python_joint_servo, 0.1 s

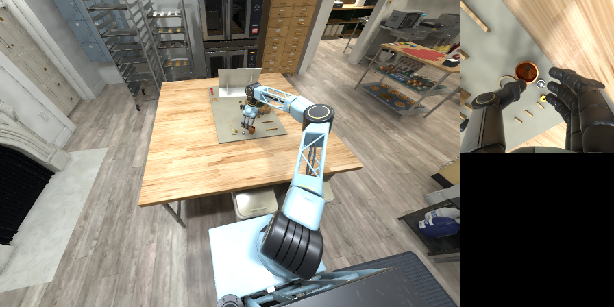R joints 42 80 75 68 -74 81 -112, 884 -165 1016, -2 0 -100, -70 72 1, 40, tips 0 -33 176, 30 30 178, 0 30 178, -30 30 178. Torso joints 645. Base. Camera 15 186 1791, 62 -14 -77, -22 -98 0
arm.servo_j([0.741, 1.394, 1.304, 1.183, -1.293, 1.412, -1.951])
arm.gripper.move(0.040)
arm.move_thumb(0.000, -0.033, 0.176)
arm.move_index(0.030, 0.030, 0.178)
arm.move_middle(0.000, 0.030, 0.178)
arm.move_ring(-0.030, 0.030, 0.178)
torso.move(0.645)
base.move(0.000, 0.000, 0.000)

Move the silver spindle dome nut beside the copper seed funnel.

arm.servo_j([0.707, 1.418, 1.303, 1.161, -1.310, 1.395, -2.085])
arm.move_thumb(0.000, -0.034, 0.176)
arm.move_middle(0.000, 0.029, 0.178)
